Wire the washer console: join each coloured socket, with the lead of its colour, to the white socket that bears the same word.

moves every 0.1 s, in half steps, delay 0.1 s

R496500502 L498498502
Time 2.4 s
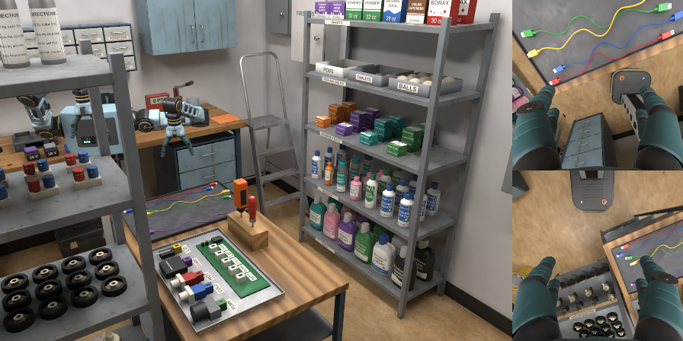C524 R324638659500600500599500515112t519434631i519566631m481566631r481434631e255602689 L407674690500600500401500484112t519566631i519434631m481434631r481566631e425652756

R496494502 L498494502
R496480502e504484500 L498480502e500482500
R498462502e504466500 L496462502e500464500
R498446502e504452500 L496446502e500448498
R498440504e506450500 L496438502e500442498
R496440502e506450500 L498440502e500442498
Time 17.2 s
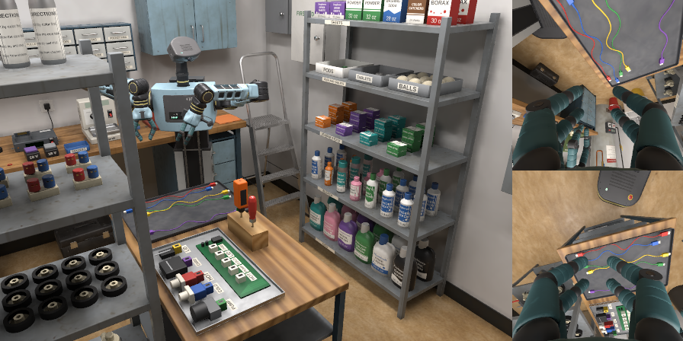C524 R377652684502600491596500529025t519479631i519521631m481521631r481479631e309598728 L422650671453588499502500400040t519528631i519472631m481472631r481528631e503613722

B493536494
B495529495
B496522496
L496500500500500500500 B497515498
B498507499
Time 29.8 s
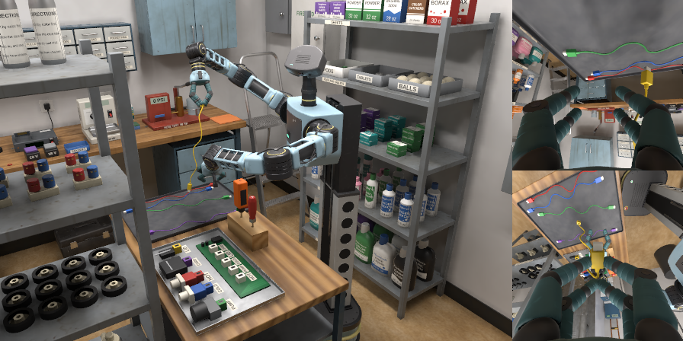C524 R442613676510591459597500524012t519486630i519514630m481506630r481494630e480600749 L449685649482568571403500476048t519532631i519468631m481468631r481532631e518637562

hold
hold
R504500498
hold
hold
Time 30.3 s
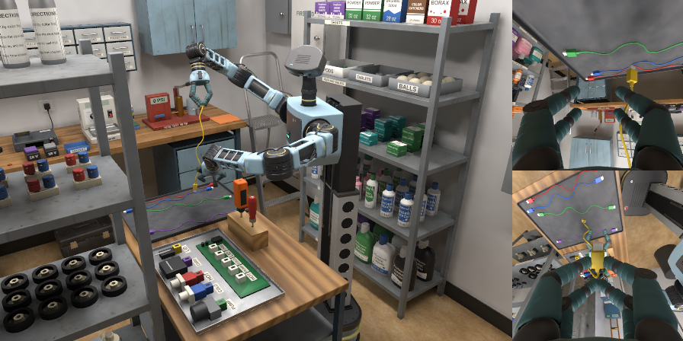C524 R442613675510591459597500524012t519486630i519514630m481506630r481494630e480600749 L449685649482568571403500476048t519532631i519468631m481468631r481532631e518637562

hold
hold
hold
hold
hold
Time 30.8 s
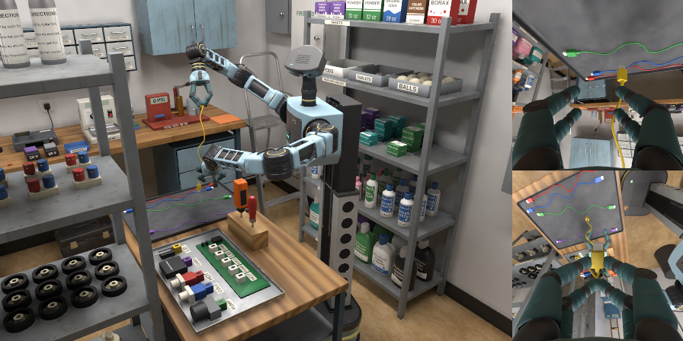C524 R442613675510591459597500524012t519486630i519514630m481506630r481494630e480600749 L449685649482568571403500476048t519532631i519468631m481468631r481532631e518637562

hold
hold
hold
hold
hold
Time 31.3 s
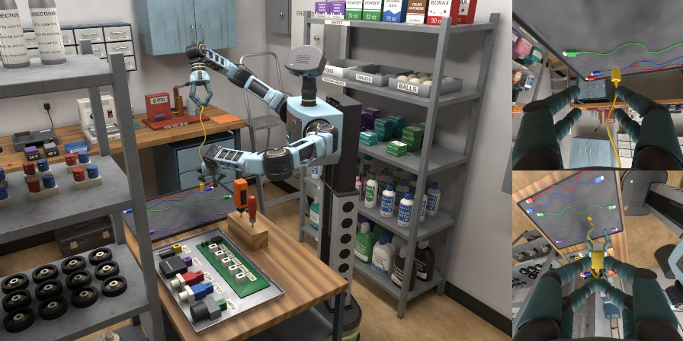C524 R442613675510591459597500524012t519486630i519514630m481506630r481494630e480600749 L449685649482568571403500476048t519532631i519468631m481468631r481532631e518637562

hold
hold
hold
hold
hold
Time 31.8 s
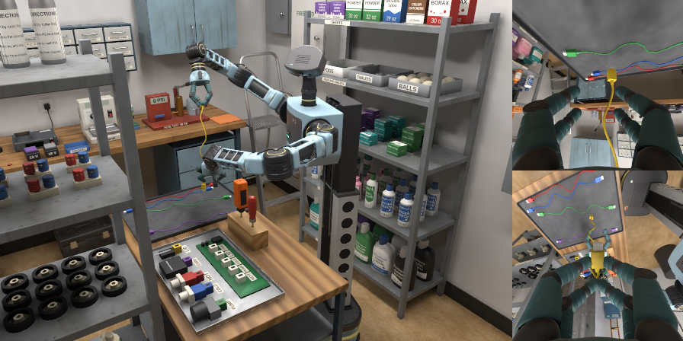C524 R442613675510591459597500524012t519486630i519514630m481506630r481494630e480600749 L449685649482568571403500476048t519532631i519468631m481468631r481532631e518637562

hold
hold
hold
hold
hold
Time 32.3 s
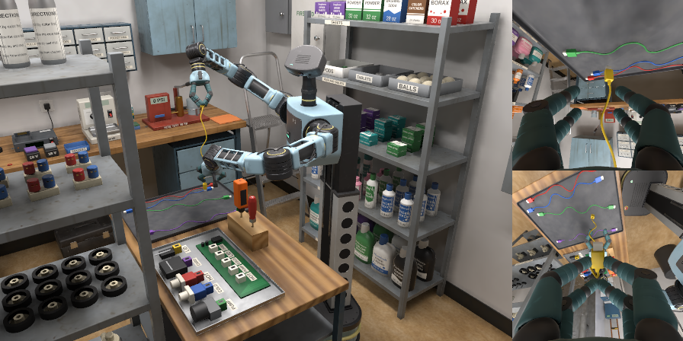C524 R442613675510591459597500524012t519486630i519514630m481506630r481494630e480600749 L449685649482568571403500476048t519532631i519468631m481468631r481532631e518637562

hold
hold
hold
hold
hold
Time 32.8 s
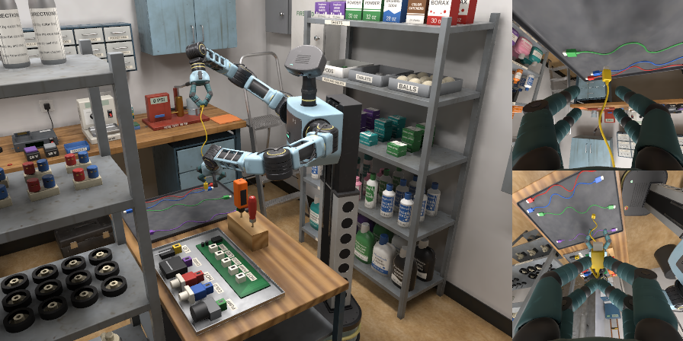C524 R442613675510591459597500524012t519486630i519514630m481506630r481494630e480600749 L449685649482568571403500476048t519532631i519468631m481468631r481532631e518637562

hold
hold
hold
L496502502496504500500t500496500i500504500m500504500r500496500
L488506504492508498500i500505499m500505499r500495499
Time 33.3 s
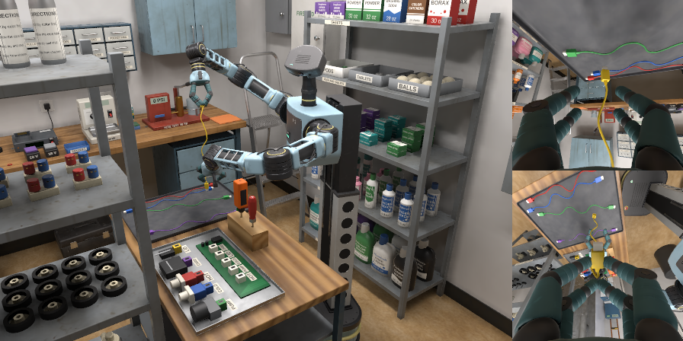C524 R442613675510591459597500524012t519486630i519514630m481506630r481494630e480600749 L449685649482568571403500476048t519532631i519468631m481468631r481532631e518637562

L474510508484514496500t500497500i500503500m500503500r500497500
R502498502 L466514512478520496500t500496499i500506499m500506499r500494499
L466520518476522496500t500499500i500500501m500500501r500500501
L474522522480520498500
L486524526484514498500
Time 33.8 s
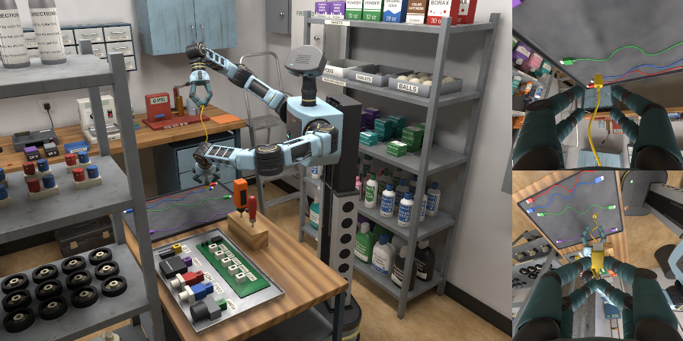C524 R442613675510591459597500524012t519486630i519514630m481506630r481494630e480600749 L444688650493577564401501488037t519527631i519474630m481474630r481526630e510636571

L496524528488510500500t500501500i500499500m500499500r500501500
L500520524492506500500
L502514518494504500500
hold
hold
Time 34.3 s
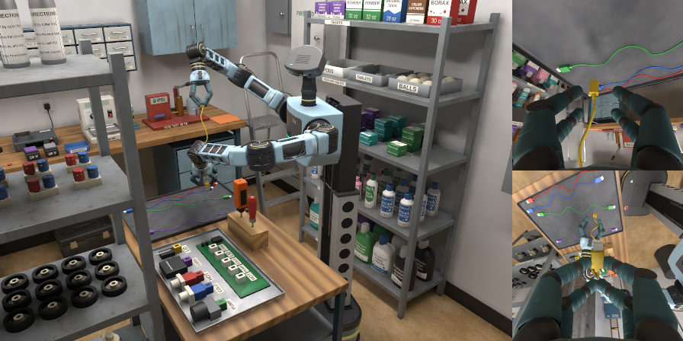C524 R442613675510591459597500524012t519486630i519514630m481506630r481494630e480600749 L441694656499582557400501496040t519528631i519472631m481472631r481528631e504636580

L504500500
hold
hold
hold
Rt500518492i500473486m500475484r500525484 L504502504500502500500t500497499i500505499m500505499r500495499
Rt500528484i500460471m500463469r500537469 L504506510502504498500t500485496i500523493m500523493r500477493
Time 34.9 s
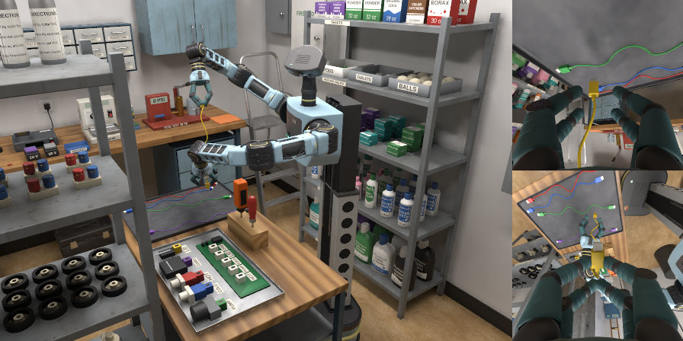C524 R442613675510591459597500524012t519486630i519514630m481506630r481494630e480600749 L441694656499582557400501496040t519528631i519472631m481472631r481528631e504636581

Rt500531480i500456464m500459461r500541461 L508514516502504498500t500496500i500506499m500506499r500494499
Ri500456463 L508518522502504496500t500484495i500524491m500524491r500476491
L508516524502504498500t500504502i500492503m500492503r500508503
L508512524502504498500
L506508518
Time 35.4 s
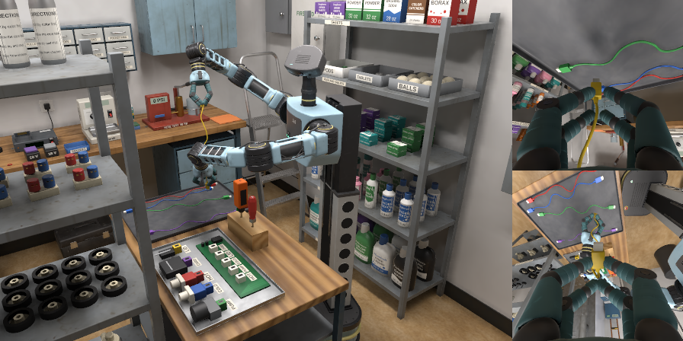C524 R442613675510591459597500524010t519488629i519514630m481504630r481495630e480600749 L442697659502582557400503499010t519515628i519489627m481489627r481511627e502639584

L504504512
hold
L502500502
hold
Lt500496500i500505500m500505500r500495500
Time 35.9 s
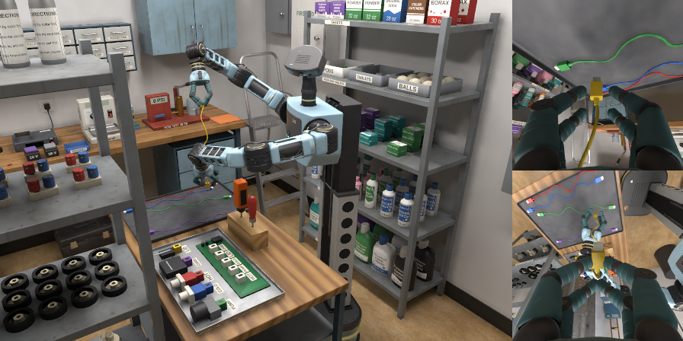C524 R442613675510591459597500524010t519488629i519514630m481504630r481495630e480600749 L443698663503581558400504501030t519523631i519477631m481477631r481523631e502640586

hold
Lt500496500
Lt500496500i500505500m500505500r500495500
Lt500496500i500505500m500505500r500495500
L504498500t500496500i500505500m500505500r500495500
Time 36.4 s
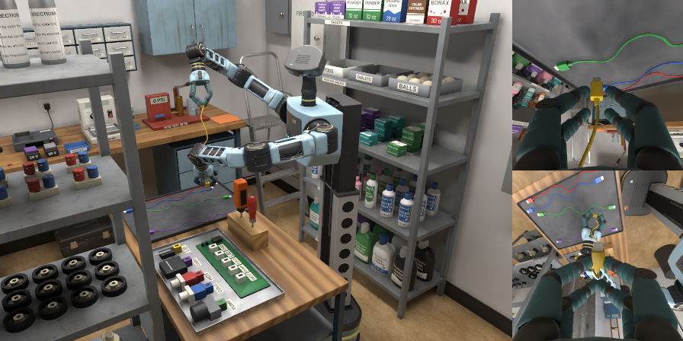C524 R442613675510591459597500524010t519488629i519514630m481504630r481495630e480600749 L443699663503581558400504501018t519517631i519483631m481483631r481517631e502640586

Lt500496500i500505500m500505500r500495500
Lt500501500i500499500m500505500r500495500
Lt500501500i500500499m500505500r500495500
Li500500499m500505500r500495500
Lm500505500r500495500
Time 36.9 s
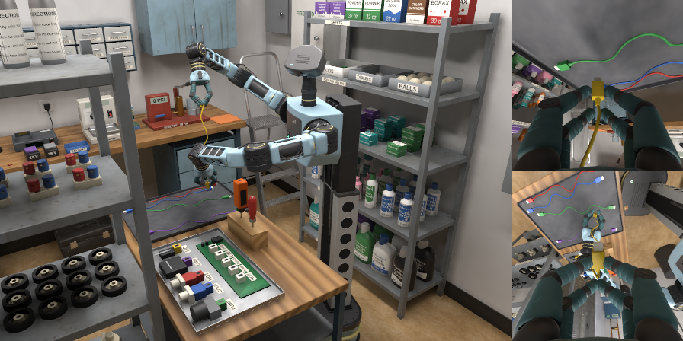C524 R442613675510591459597500524010t519488629i519514630m481504630r481495630e480600749 L443698663503581558400504500016t519516631i519484631m481489631r481511631e502640586

Lm500505500r500495500
Lt500493498i500510497m500509496r500491496
Lt500479490i500530484m500527482r500473482
Lt500469481i500543468m500540464r500460464
Lt500467479i500545463m500542460r500458460
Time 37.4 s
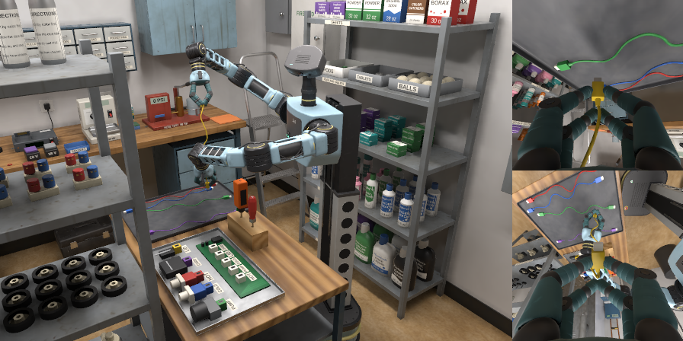C524 R442613675510591459597500524010t519488629i519514630m481504630r481495630e480600749 L443698663503581558400504500011t519514630i519487630m481495630r481505630e502640586

L504492496t500469480m500541461r500459461
L506478488498498500500t500470481i500545462e502480492
R504508500498500500500 L508456478496496500500
R504522502496500500500e500508516 L514432466492494500500
R502550508494500500500 L518410456490492500500
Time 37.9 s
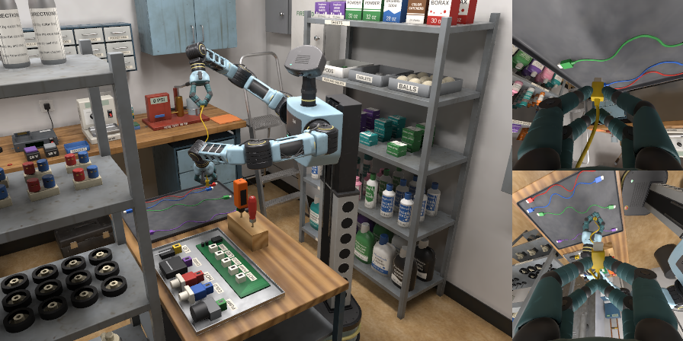C524 R442614675510590459597500524010t519488629i519514630m481504630r481495630e480600749 L443694660502582557400504499010t519513629i519487630m481496630r481504630e502636584

R500578514490500498500 L520396450490492500500
R498604520486500496500 L518390446488490500500
R496618522484500496500 L518388446488490500500
R498624520484500496500 L516388454488490500500
R500626516486500496500 L516388466488490500500
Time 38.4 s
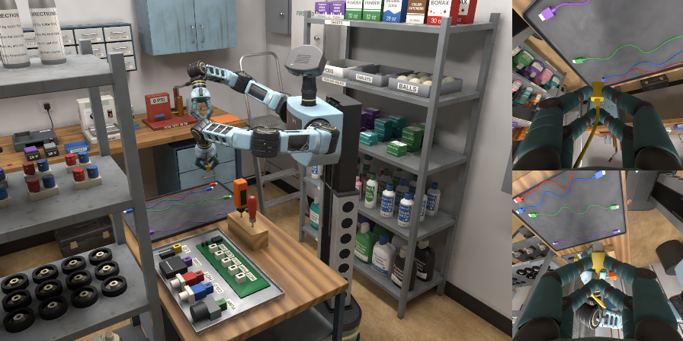C524 R441634679512586450597500524010t519488629i519514630m481504630r481495630e481610761 L447671649498587549400503491010t519513629i519487630m481496630r481504630e508622575

R504622504486500496500 L512386484488490500500
R506618488486500498500e504550524 L508386500488490498500
R510612472486500498500e498540510 L502386514488492498500
R512608458486500498500 L502388522488492500500
R514606450486500496500 L502390522488490500500
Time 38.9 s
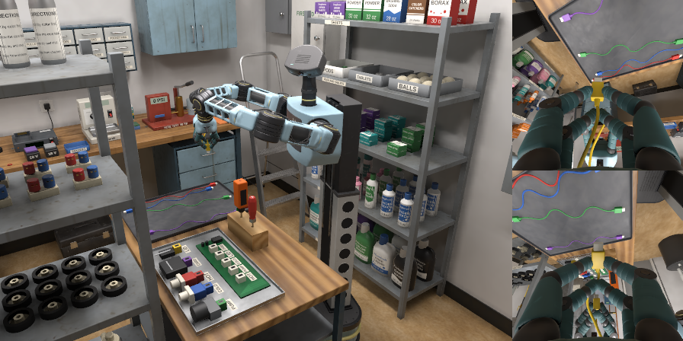C524 R442659678514580442597500524010t519488629i519514630m481504630r481495630e482623769 L448648647495591542401502483010t519513629i519487630m481496630r481504630e511609577

R514604446486500496500 L502394522490490500500
R516600446488500498500 L502412518492492500500
R514596448488500498500 L502434514494494502500
R514584454490502498500 L502458508496496502500
R510564466492502500500
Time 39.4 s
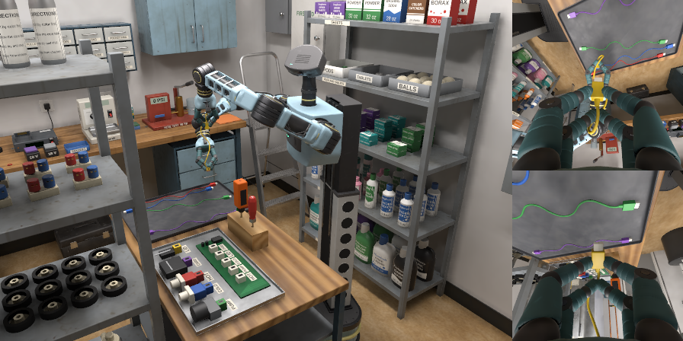C524 R445684665517573434597499525010t519488629i519514630m481504630r481495630e478632765 L448626651492594534403500476010t519513629i519487630m481496630r481504630e511599588

R508540478 L504492500
hold
R502504494498500500500
hold
R502498498
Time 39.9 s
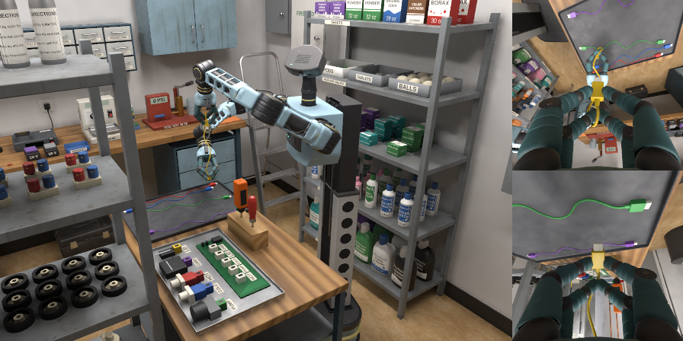C524 R446691661517571431597500524010t519488629i519514630m481504630r481495630e477637763 L448624652492594533403500476010t519513629i519487630m481496630r481504630e511597590

hold
hold
hold
L504500496
R502498498
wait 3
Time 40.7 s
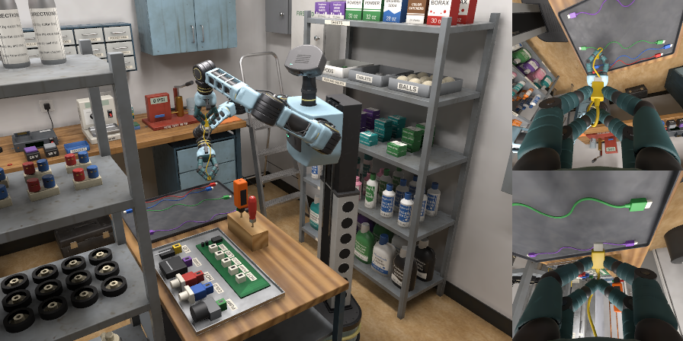C524 R445691661517570431597500524010t519488629i519514630m481504630r481495630e476637763 L448624651491594533403500476010t519513629i519487630m481496630r481504630e511598590

R504496500i500456464m500460462r500540462
Rt500520489i500466478m500471477r500529477
R502496500t500498498i500493495m500500496r500500496
R502496500t500482501i500516500m500524501r500476501
R500494504t500480502i500520501m500529502r500473502
R500490512t500482502i500522502m500525503
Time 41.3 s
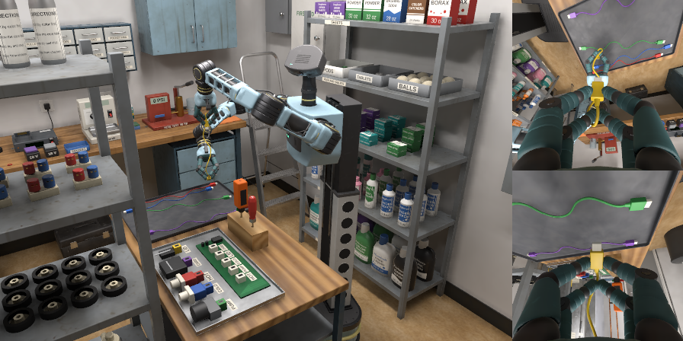C524 R445691661517570431597500524016t519482629i519514629m481508628r481492628e477637763 L448624651492594533403500476010t519513629i519487630m481496630r481504630e511598590

R498484522498500500500t500493501i500511501m500513501
R496478530496500500500t500499500i500503500
R494472534496500500500m500501500
R494466534496500498500t500501500
R496460528t500501500
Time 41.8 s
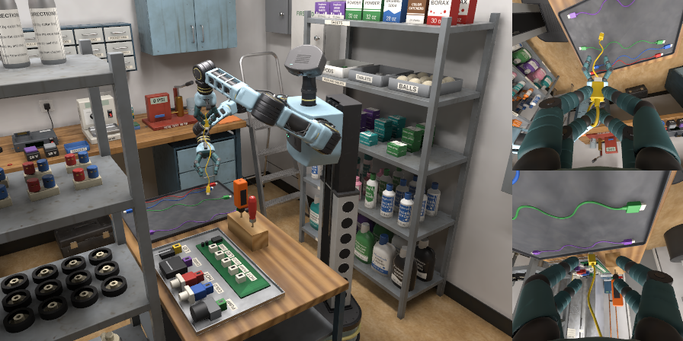C524 R444687666517569430597500524050t519467631i519533631m481532631r481468631e479636767 L448624651492594533403500476010t519513629i519487630m481496630r481504630e511598590

R498458522e508484514
R498462516e508482508
R500472510
R500484504
R502492502
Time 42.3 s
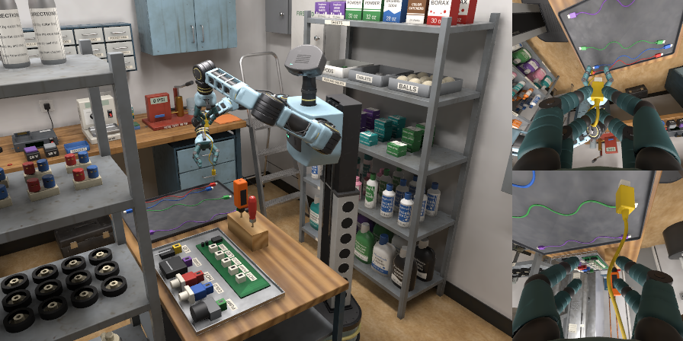C524 R443679672517568429597500524049t519468631i519532631m481532631r481468631e481633770 L448624651492594533403500476010t519513629i519487630m481496630r481504630e511598590

hold
hold
hold
hold
hold
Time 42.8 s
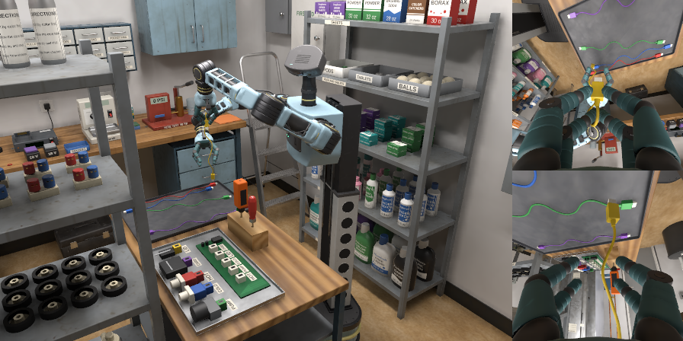C524 R443678672518568429597500524049t519468631i519532631m481532631r481468631e482633770 L448624651492594533403500476010t519513629i519487630m481496630r481504630e511598590

hold
hold
hold
hold
hold
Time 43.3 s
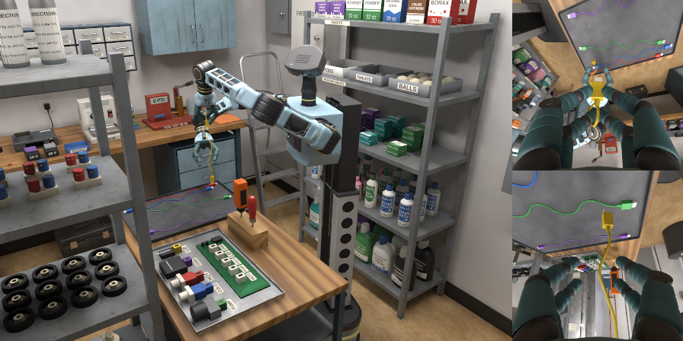C524 R443678672518568429597500524049t519468631i519532631m481532631r481468631e482633770 L448624651492594533403500476010t519513629i519487630m481496630r481504630e511598590

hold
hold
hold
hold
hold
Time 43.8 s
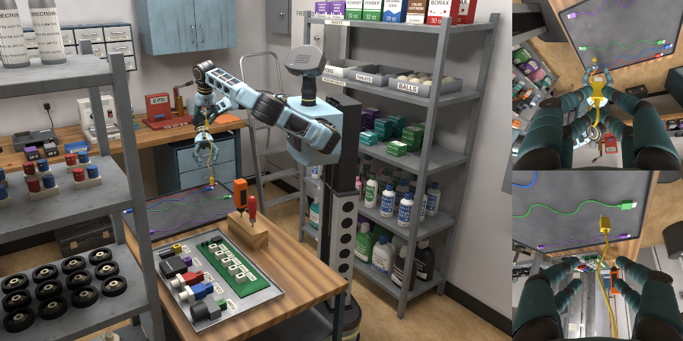C524 R443678672518568429597500524049t519468631i519532631m481532631r481468631e482633770 L448624651492594533403500476010t519513629i519487630m481496630r481504630e511598590

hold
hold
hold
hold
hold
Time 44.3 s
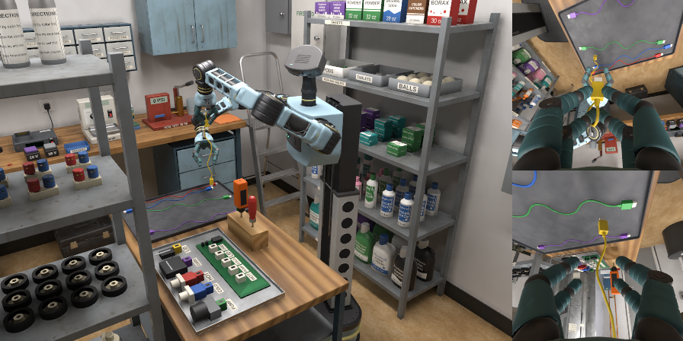C524 R443678672518568429597500524049t519468631i519532631m481532631r481468631e482633770 L448624651492594533403500476010t519513629i519487630m481496630r481504630e511598590

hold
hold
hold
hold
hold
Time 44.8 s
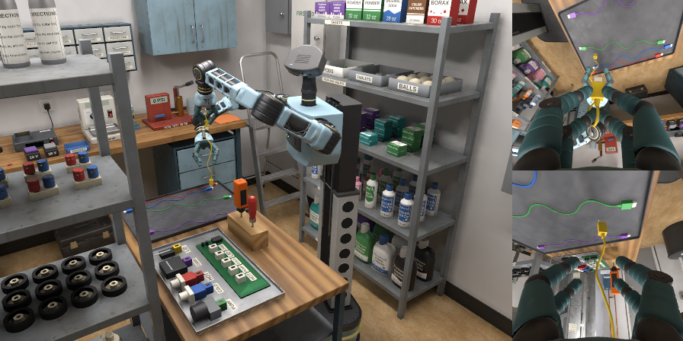C524 R443678672518568429597500524049t519468631i519532631m481532631r481468631e482633770 L448624651492594533403500476010t519513629i519487630m481496630r481504630e511598590

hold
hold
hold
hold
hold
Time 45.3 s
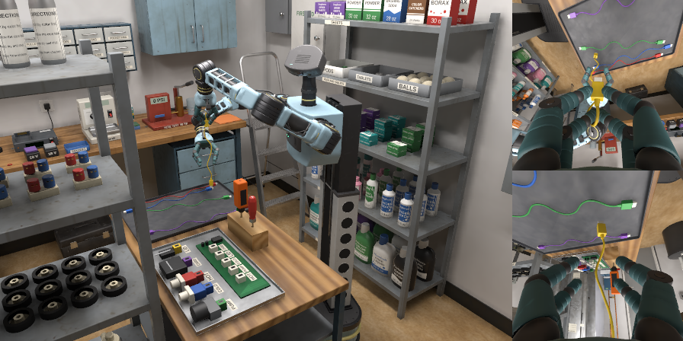C524 R443678672518568429597500524049t519468631i519532631m481532631r481468631e482633770 L448624651492594533403500476010t519513629i519487630m481496630r481504630e511598590

R506508500504504502500t500504500i500496500m500496500r500504500
R510518504508508504500t500509498i500487497m500486497r500514497
R516534508512512508500t500503500i500496500m500497500r500504500
R520544510516516510500t500512497i500481495m500481495r500519495
R522548504518518510500t500498501i500503501m500504501r500496501
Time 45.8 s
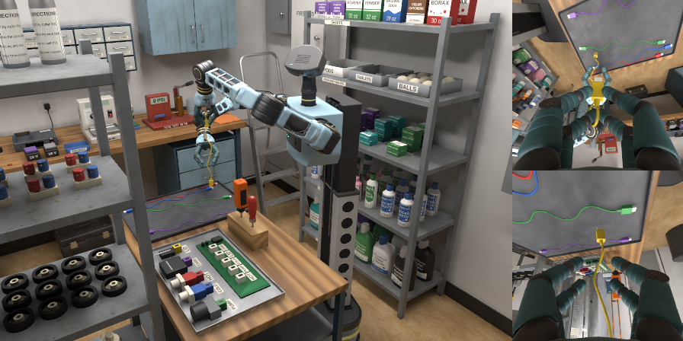C524 R444681673513571431598501520035t519474630i519525630m481524630r481476630e483633771 L448624651492594533403500476010t519513629i519487630m481496630r481504630e511598590

R518542496516516510500
R512534484512512508500
R508528476508508504500
R506520476506506502500
R506514482504504502500
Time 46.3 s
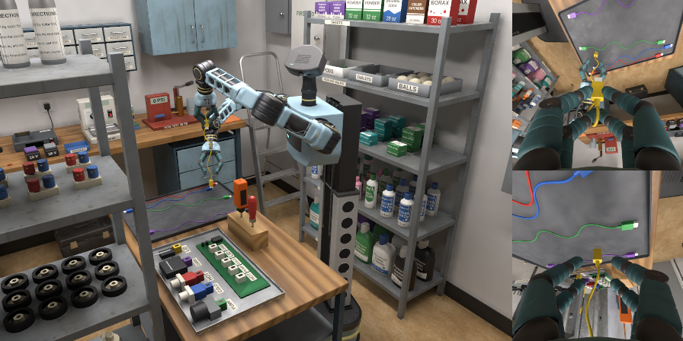C524 R447691672501579438599506509039t519472631i519527631m481527631r481473631e482632771 L448624651492594533403500476010t519513629i519487630m481496630r481504630e511598590

R504506490
hold
hold
hold
hold
R502504494t500503499i500496499m500495499r500505499
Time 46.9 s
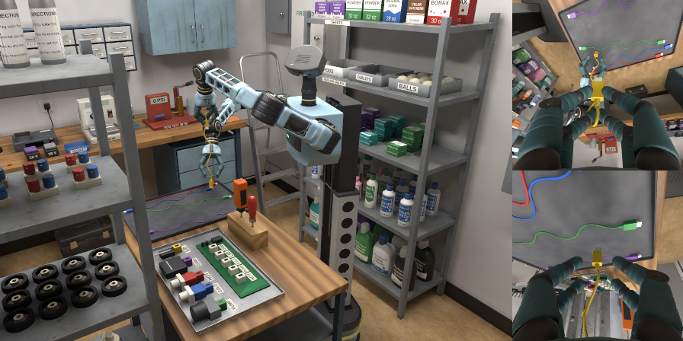C524 R447693669499580440599507508039t519472631i519528631m481528631r481472631e481632769 L448624651491594533403500476010t519513629i519487630m481496630r481504630e511598590

R504508488500502500500t500515496i500478494m500478493r500522493
R504514480500506500500t500504499i500494499m500494499r500506499
R504518476498506502500t500516495i500477491m500477491r500523491
R502516472498506502500t500496502i500508503m500508503r500492503
R502514474
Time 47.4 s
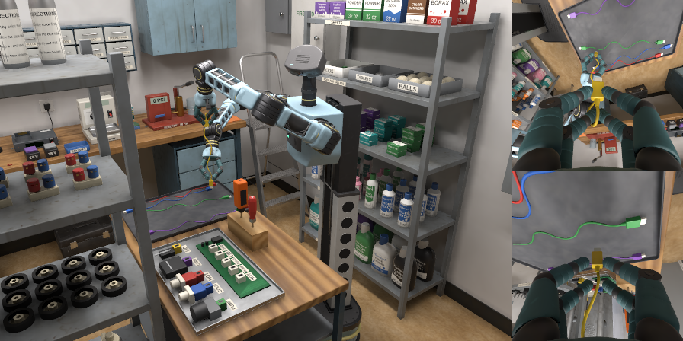C524 R447696666498579439600507505010t519485628i519511626m481511627r481489626e479632767 L448624651492594533403500476010t519513629i519487630m481496630r481504630e511598590

R502508478i500513505
R504504486
R504500492
R502498496
hold
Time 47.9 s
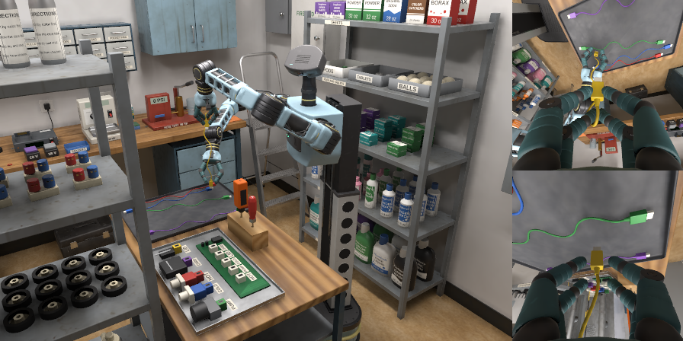C524 R447697662497579439600507504029t519478631i519522631m481523631r481477631e477633764 L448624651492594533403500476010t519513629i519487630m481496630r481504630e511598590

Rt500504500i500495500m500496500r500504500
hold
Rt500504500i500495500m500496500r500504500
Rt500504500i500495500m500496500r500504500
Rt500504500i500495500m500496500r500504500
Rt500504500i500495500m500496500r500504500
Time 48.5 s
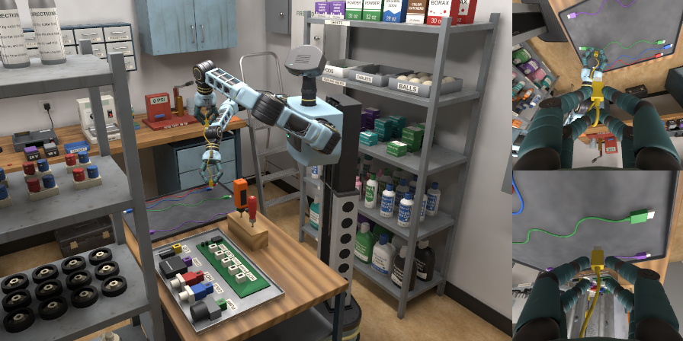C524 R447697662497579439600507504019t519482631i519517631m481519631r481481631e477633764 L448624651492594533403500476010t519513629i519487630m481496630r481504630e511598590

Rt500504500i500495500m500496500r500504500
Rt500499500i500500499m500496500r500504500
Ri500500499m500496500r500504500
Rm500496500r500504500
Rm500496500r500504500
